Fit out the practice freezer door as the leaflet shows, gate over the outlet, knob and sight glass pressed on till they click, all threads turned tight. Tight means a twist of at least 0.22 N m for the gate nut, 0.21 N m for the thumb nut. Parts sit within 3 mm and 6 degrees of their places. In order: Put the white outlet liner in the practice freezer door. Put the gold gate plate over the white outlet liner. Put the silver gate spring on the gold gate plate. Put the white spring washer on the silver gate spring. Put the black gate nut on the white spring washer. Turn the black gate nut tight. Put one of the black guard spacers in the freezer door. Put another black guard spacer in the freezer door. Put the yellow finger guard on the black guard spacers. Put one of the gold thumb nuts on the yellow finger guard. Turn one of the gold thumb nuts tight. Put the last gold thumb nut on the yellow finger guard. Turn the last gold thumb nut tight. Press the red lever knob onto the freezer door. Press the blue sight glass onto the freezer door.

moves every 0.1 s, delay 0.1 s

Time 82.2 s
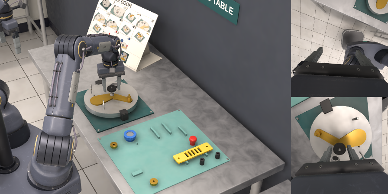C537 R466778625500600500402500478051e438687559 L367722623500600500568500426110e302684585

R501484497500499500479
R508481492500495500500
R518483485500489500500
R532491474500482500500
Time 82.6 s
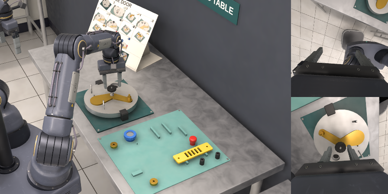C537 R469772623500600500404500474050e438685557 L367722623500600500568500426110e302684585

R543498465500476500500
R549502460500474500500
R550502459500473500500
R551503458500472500500
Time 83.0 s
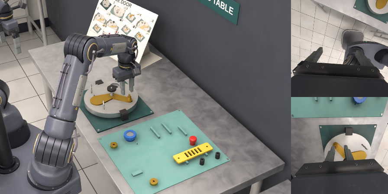C537 R486771609500600500418500443030e448681548 L367722623500600500568500426110e302684585

R551503458500472499500
R552503458500473499500
R550503460500473500500
R552503459500472500500
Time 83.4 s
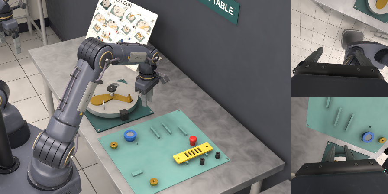C537 R507773591500600500446500416030e460680538 L367722623500600500568500426110e302684585

R550503459500472500500
R551503458500473500500
R550503459500473499500
R551503459500472499500
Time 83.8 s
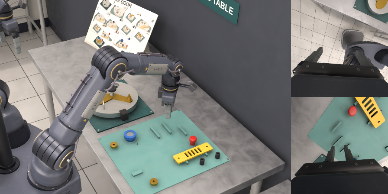C537 R528774574500600500483500401030e472683529 L367722622500600500568500426110e302684585

R551503459500472500500
R551504459500472500500
R551504459500473499500
R551503459500474499500
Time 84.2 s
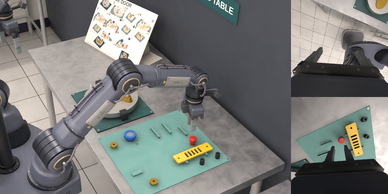C537 R549776556500600501523501403030e483690521 L367722622500600500568500426110e302684585

R549504460500478499500
R542508466500487500500
R533512473500495500500
R520513484
